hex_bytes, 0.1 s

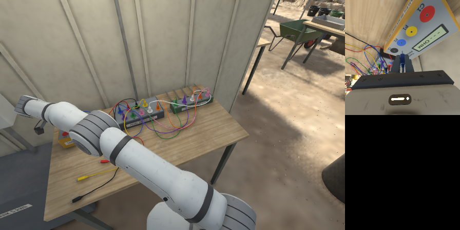R -473 581 521, 22 85 47, -89 -2 45, 12. Base. Camera 732, 0 72 69, 100 0 0

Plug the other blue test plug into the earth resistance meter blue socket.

81A7F882B800800800FFF800800800
